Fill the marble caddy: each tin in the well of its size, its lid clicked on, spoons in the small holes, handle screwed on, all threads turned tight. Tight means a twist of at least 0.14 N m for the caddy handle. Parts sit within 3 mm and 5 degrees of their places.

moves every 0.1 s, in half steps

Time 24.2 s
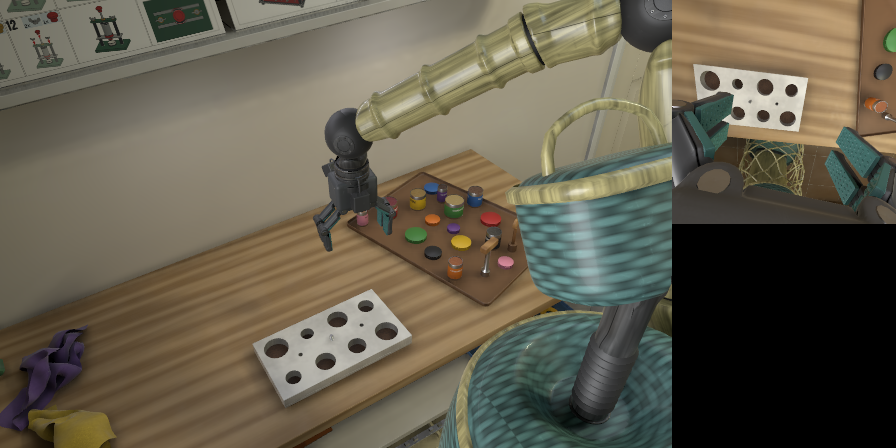C539 R502672459500600500595500531112e603557426

R500500500500500500460
R499504510500500500460
R500510525500500500460
R503520549500500500460
R504530573500500500471
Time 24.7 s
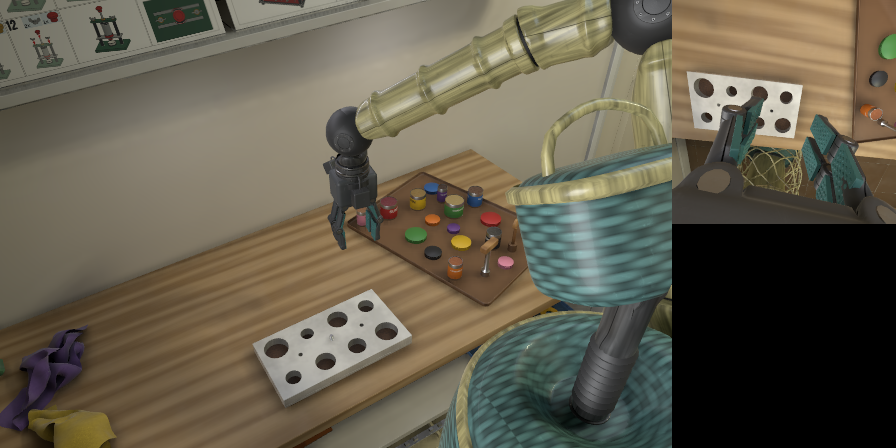C539 R502675467500600500595500532055e602559429

R503536587e492536552
R504540592e492540556
R504540592e491542554
R504540594e488542551
R504540594e489544549
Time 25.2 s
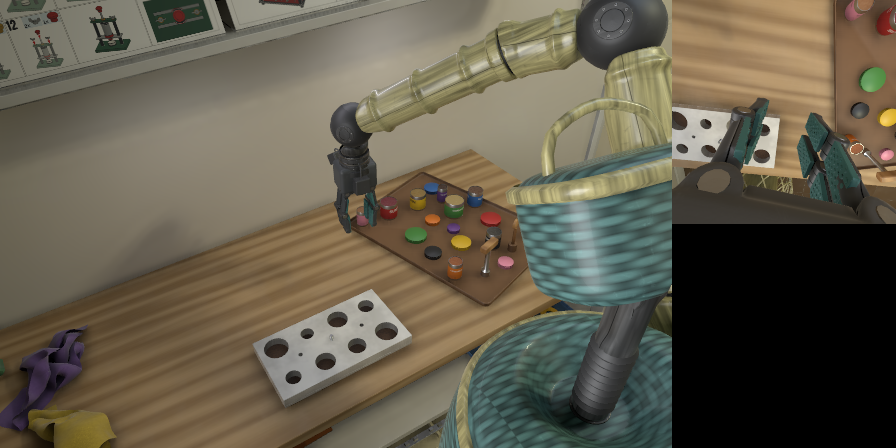C539 R503686492500600499595500532048e599571444

R504540594e489546549
R504542594e489548547
R504542594e487550546
R504542594e487554546
R504542594
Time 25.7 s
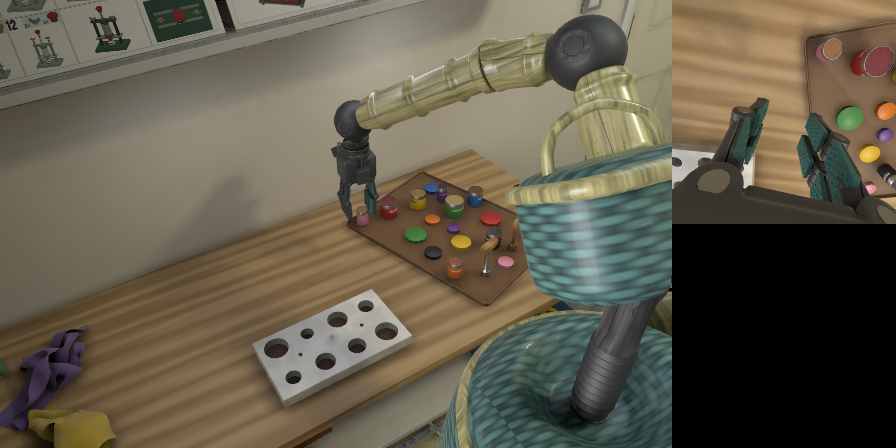C539 R505698518501600499595500532048e595585458

R504542592
R504544592
R503544587
R503544581e488564538
R501538563
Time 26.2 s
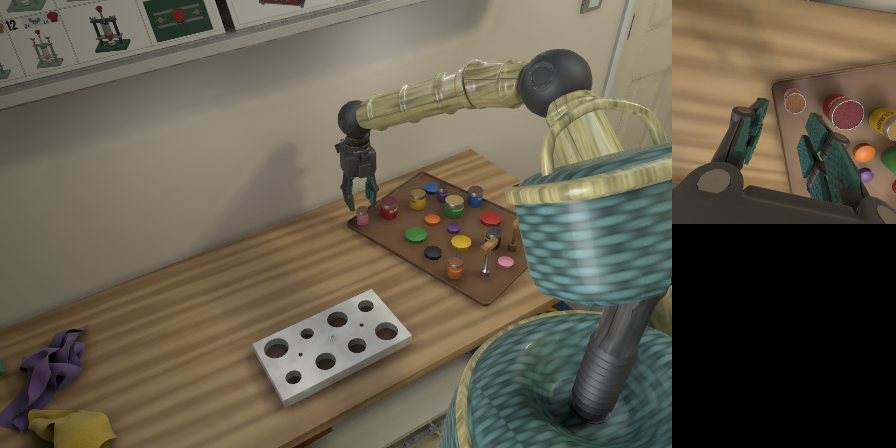C539 R506710542501600499595500532048e590603470

R500530540
R498516518
R499504504
hold
R500498500
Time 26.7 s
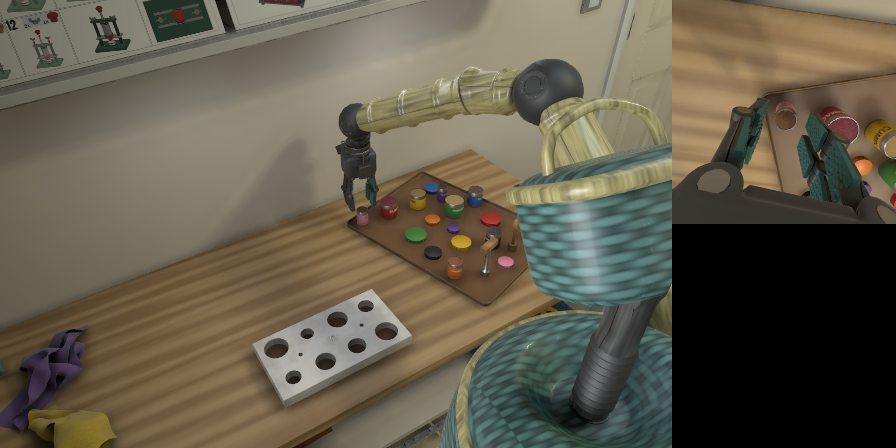C539 R506713546501600500595500532048e589608472

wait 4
R498498499
hold
hold
R501502498
R503512499501502503500
R506526500
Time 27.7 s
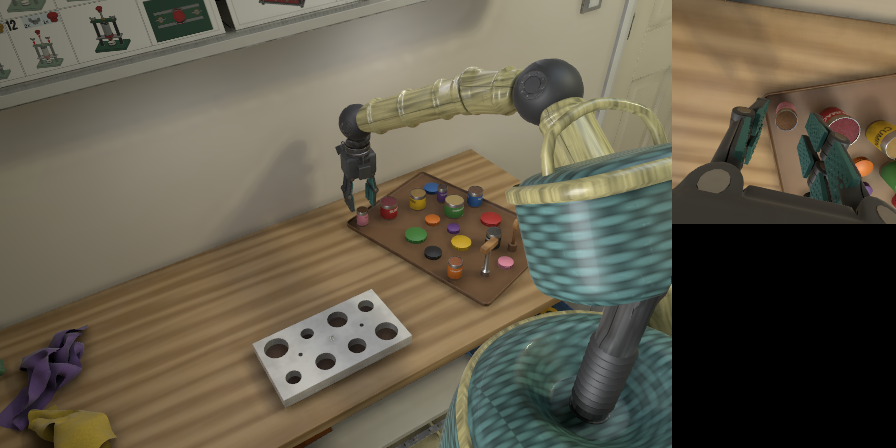C539 R506714546500600500595500531048e589608472

R506538500
R502544501
R500534500
R501520498
R501506498
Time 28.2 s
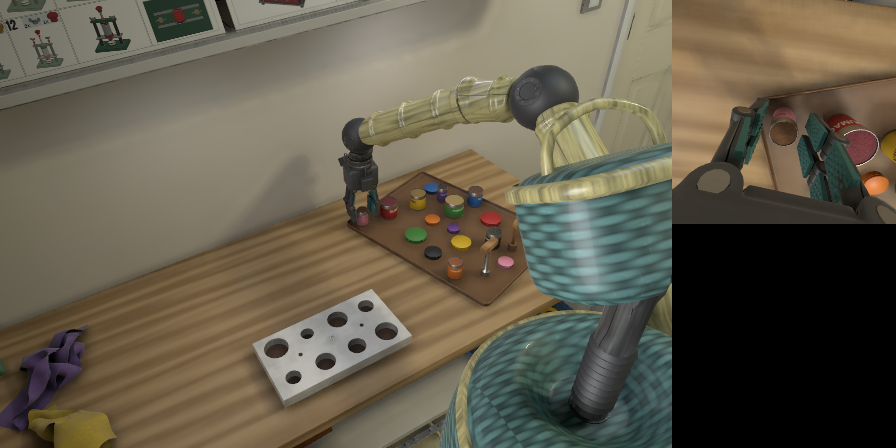C539 R507723546500600500595500531048e588612474

hold
hold
R500500500500500500472
hold
hold
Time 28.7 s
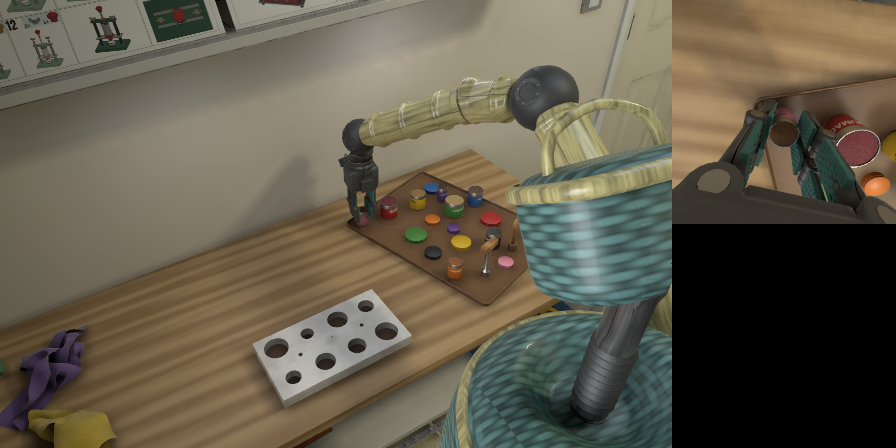C539 R507723546500600500595500531029e588612474

hold
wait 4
R498480499
R497462495
R492450472e509468486
R484450446
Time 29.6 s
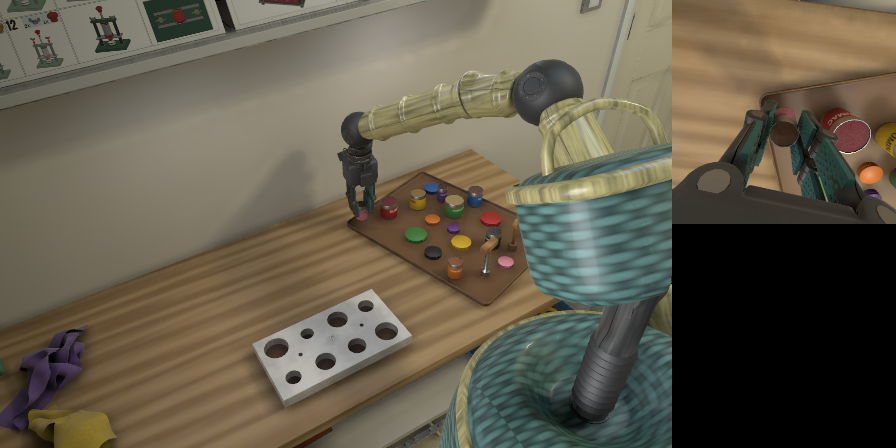C539 R506717543499600501595501531029e589607472

R478456426
R471466409
R469476402e493450464
R470482402e492456466
R470488402e488460467
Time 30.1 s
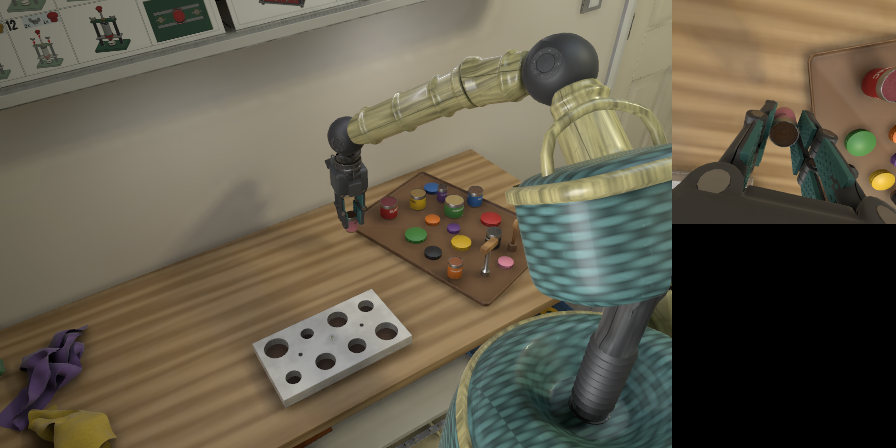C539 R499708519499600501595500531029e588592462

R469490402e484462465
R467492401e480464464
R469494400e476466463
R469496400e475468460
R469496402e474470462
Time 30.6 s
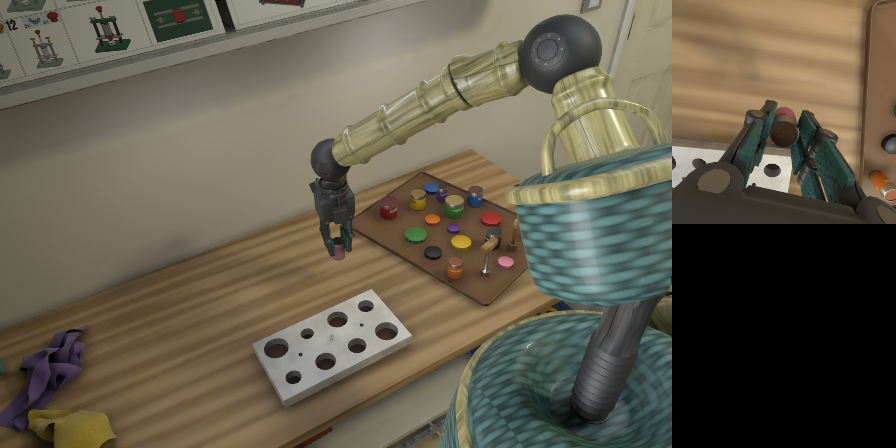C539 R490706492499600501595500531029e582582451

R469498402e470474461
R470500402e469474459
R469502400e467478460
R469500402
R469504402
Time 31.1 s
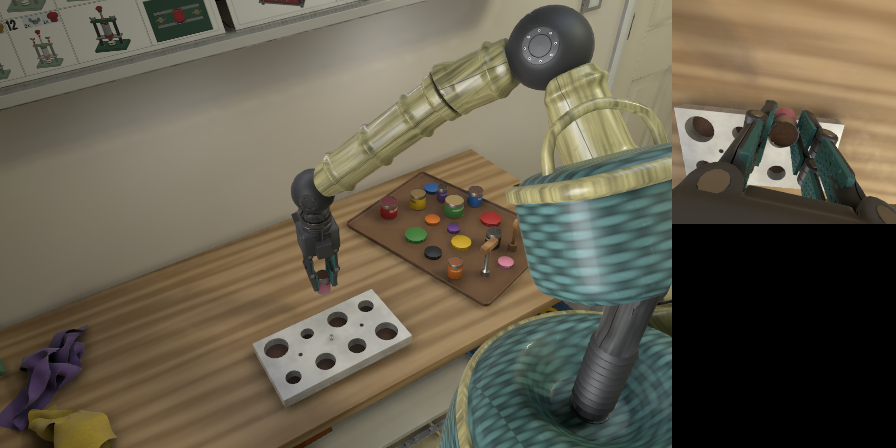C539 R481706464499600501595500531029e573574439

R469504400
R470506402e465488459
R470506402
R469510402
R470510402
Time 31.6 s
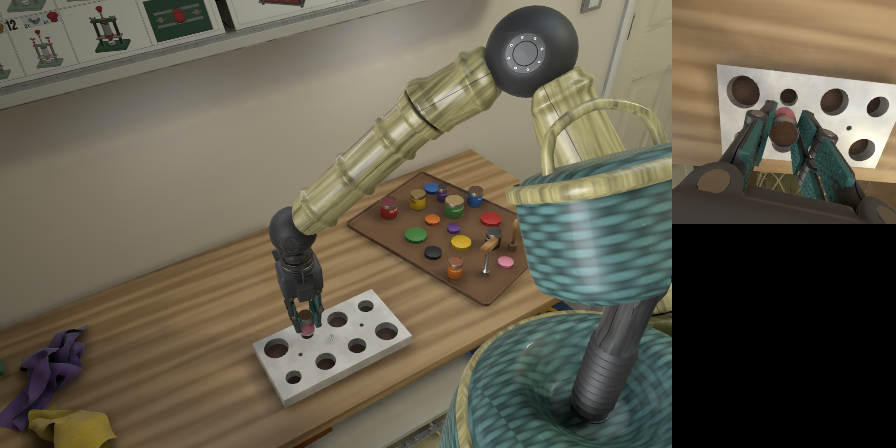C539 R472708437499600501595500531029e561570425

R471512407e463500465
R474516418e474512496
R483518442e485522520
R490514467e495522528
R495508484e500514521
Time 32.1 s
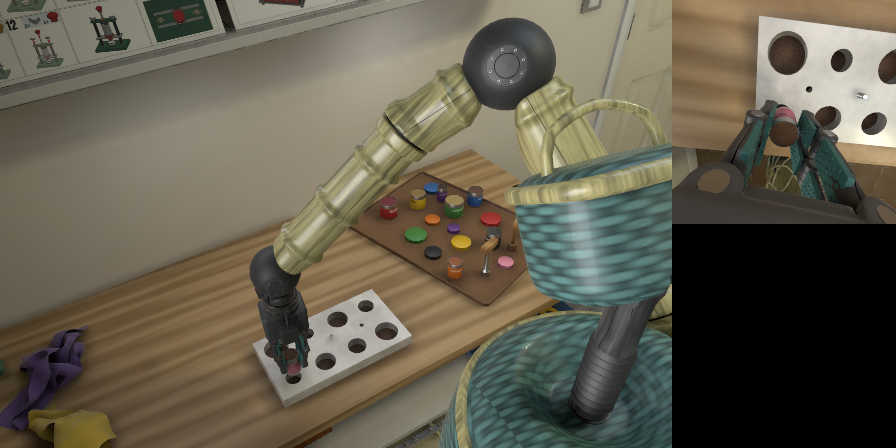C539 R466712418500600501595500531029e555573423

Re499504508
hold
hold
hold
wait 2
R502500501
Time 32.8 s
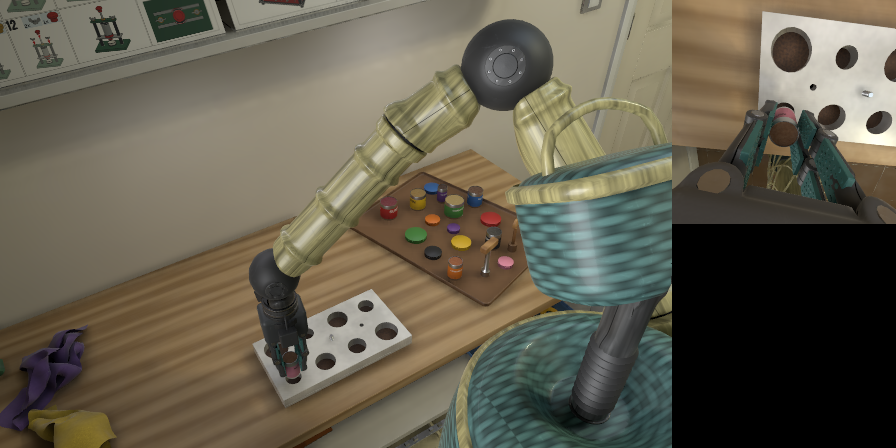C539 R466713417499600501595500531029e554573424

hold
hold
hold
R497508501
R497518501
R500522500e490514511
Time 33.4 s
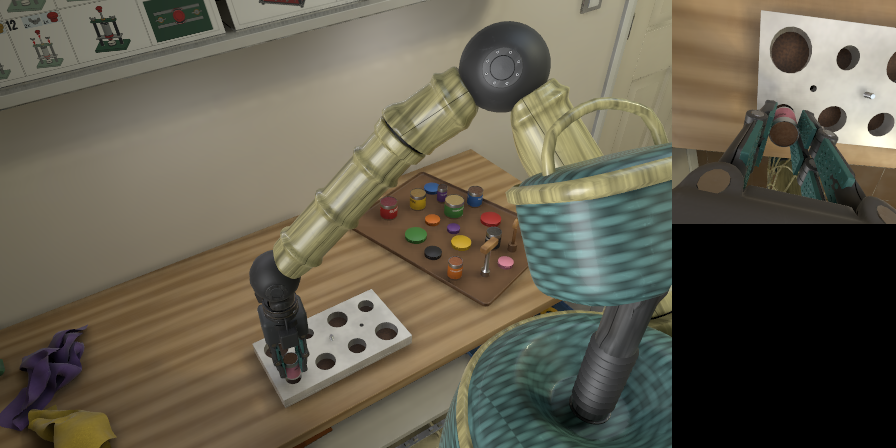C539 R466715418499600501595500531029e553574424

R501522498e494518519
R500520500e494518519
R500520500e494518519
R500518500e494514513
R500514500e493508502
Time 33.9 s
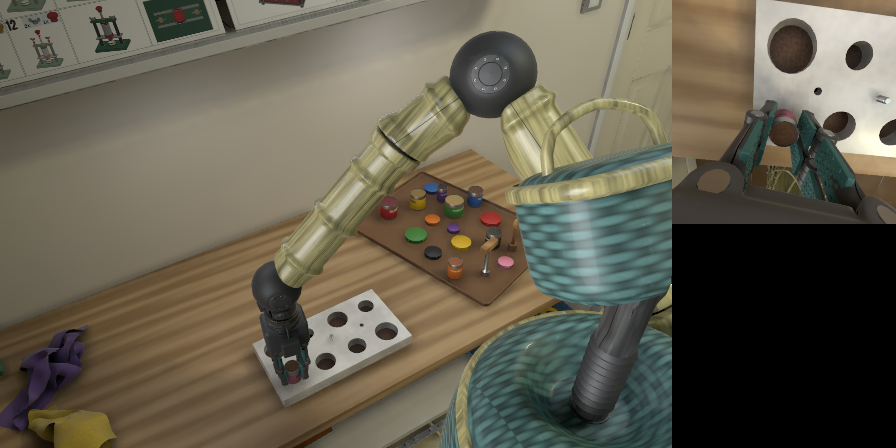C539 R466721418499600501595500531029e552579429

R501508498e494504498
Re498500499
R500500500
hold
R500500500500500500515
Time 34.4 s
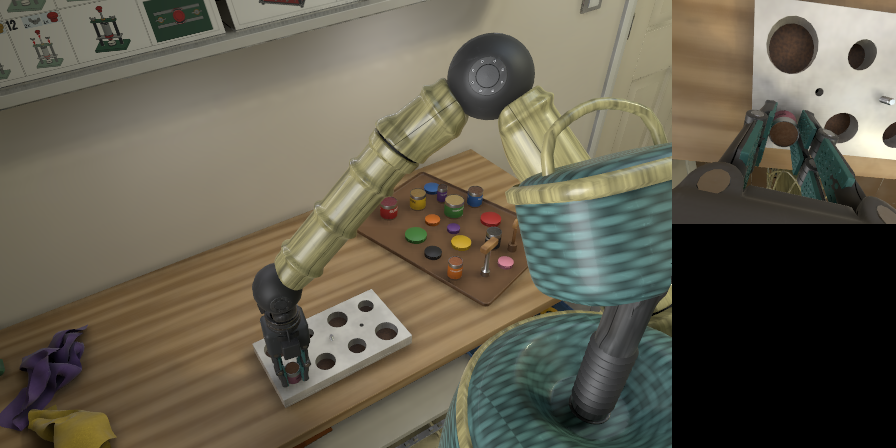C539 R466722418499600501595500531029e551579429

hold
hold
hold
R500496500
R500480500
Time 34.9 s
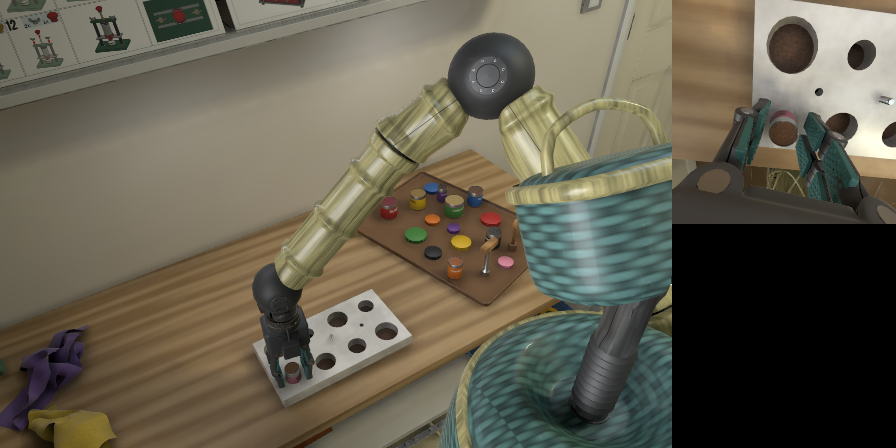C539 R466721418500600501595500531044e551579429

R502460501
R510438507500498500500
R522426517500498500507
R544432533498498499500e577472521
R566444551498496499500e593476532
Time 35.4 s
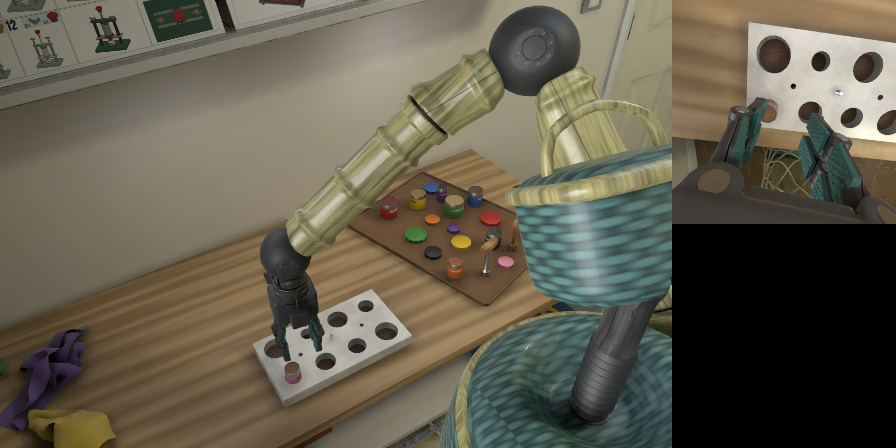C539 R473704423499600500595501532051e565571430

R579456561501494498500e596480535
R582464564501492498500e597486533
R582472564501492498500e597492531
R584476565501492498500e598496529
R586478565501492498500e598498527
